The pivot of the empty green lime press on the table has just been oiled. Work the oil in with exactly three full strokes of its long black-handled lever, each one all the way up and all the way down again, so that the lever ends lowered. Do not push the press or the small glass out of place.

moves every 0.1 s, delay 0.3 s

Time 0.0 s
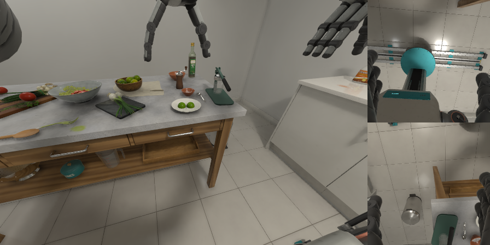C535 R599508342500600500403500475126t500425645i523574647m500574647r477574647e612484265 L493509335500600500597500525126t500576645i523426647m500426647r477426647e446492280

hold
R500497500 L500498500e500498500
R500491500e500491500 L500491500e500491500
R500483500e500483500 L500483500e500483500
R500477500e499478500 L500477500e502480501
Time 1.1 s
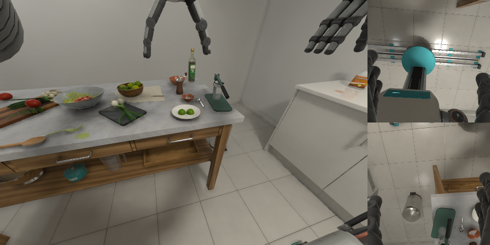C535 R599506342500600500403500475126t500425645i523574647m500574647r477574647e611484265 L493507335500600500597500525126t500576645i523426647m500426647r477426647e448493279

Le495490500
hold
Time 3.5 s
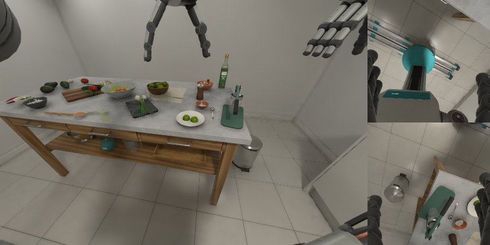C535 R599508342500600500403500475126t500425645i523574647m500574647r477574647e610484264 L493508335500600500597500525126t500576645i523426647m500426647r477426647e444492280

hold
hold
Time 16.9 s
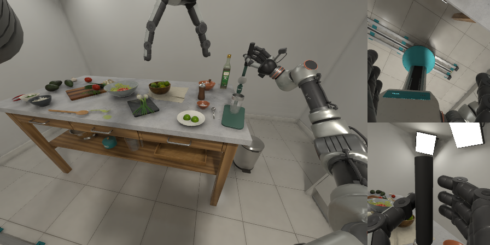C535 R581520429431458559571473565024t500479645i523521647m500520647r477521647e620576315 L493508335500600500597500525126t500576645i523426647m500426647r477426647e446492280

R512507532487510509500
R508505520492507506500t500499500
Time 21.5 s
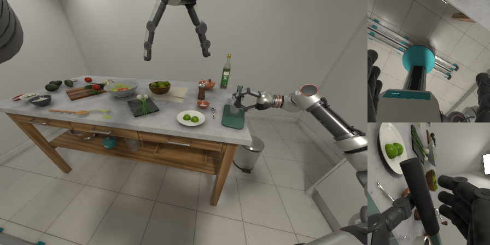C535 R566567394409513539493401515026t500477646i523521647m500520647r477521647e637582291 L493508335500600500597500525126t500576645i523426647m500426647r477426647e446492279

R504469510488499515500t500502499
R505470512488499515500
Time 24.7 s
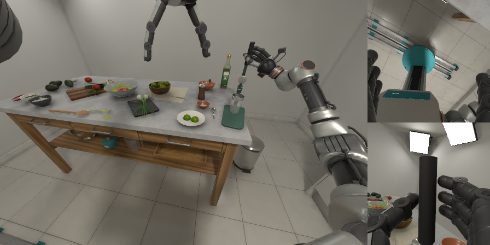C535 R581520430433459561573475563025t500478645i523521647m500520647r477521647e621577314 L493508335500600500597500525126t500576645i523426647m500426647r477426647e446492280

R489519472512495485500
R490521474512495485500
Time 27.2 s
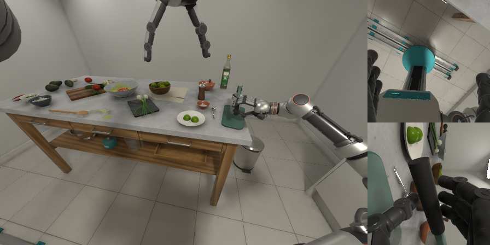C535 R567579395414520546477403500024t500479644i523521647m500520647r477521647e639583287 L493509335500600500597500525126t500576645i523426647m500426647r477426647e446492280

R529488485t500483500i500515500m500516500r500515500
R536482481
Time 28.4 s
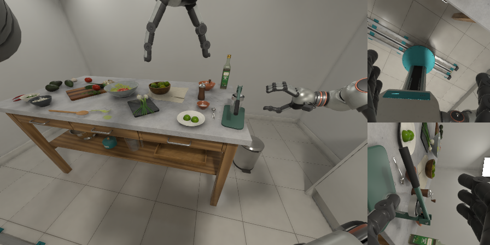C535 R595560380414520546477403500080t500451645i523547647m500548647r477547647e646579273 L493509335500600500597500525126t500576645i523426647m500426647r477426647e446492280

hold
hold
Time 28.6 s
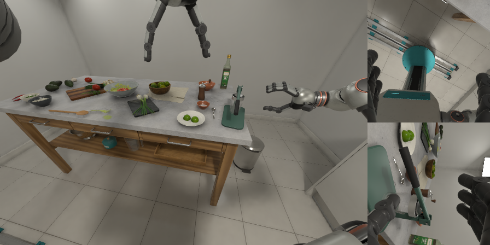C535 R595560380414520546477403500080t500451645i523547647m500548647r477547647e646579273 L493509335500600500597500525126t500576645i523426647m500426647r477426647e446492279

hold
hold
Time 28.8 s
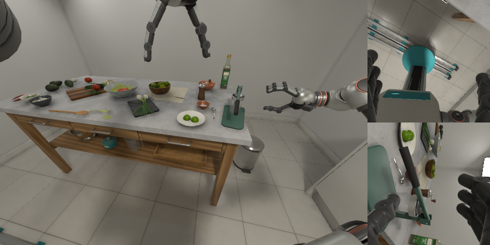C535 R595560380414520546477403500080t500451645i523547647m500548647r477547647e645579273 L493509335500600500597500525126t500576645i523426647m500426647r477426647e446492280

hold
hold
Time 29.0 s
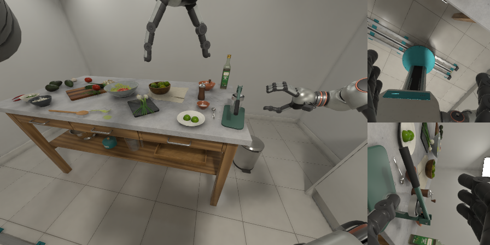C535 R595560380414520546477403500080t500451645i523547647m500548647r477547647e646579273 L493509335500600500597500525126t500576645i523426647m500426647r477426647e446492280

hold
hold
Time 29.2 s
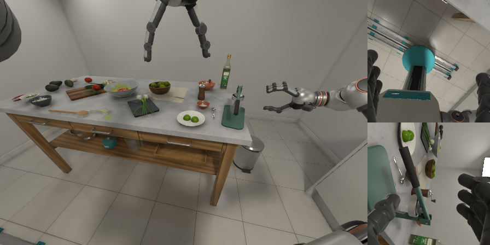C535 R595560380414520546477403500080t500451645i523547647m500548647r477547647e645579273 L493509335500600500597500525126t500576645i523426647m500426647r477426647e446492280

hold
hold
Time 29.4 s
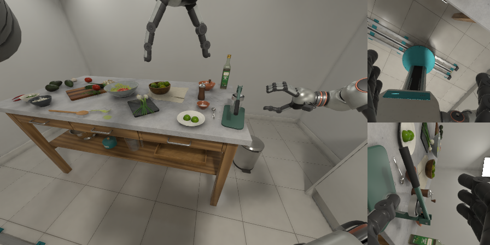C535 R595560380414520546477403500080t500451645i523547647m500548647r477547647e645579273 L493509335500600500597500525126t500576645i523426647m500426647r477426647e446492280

done
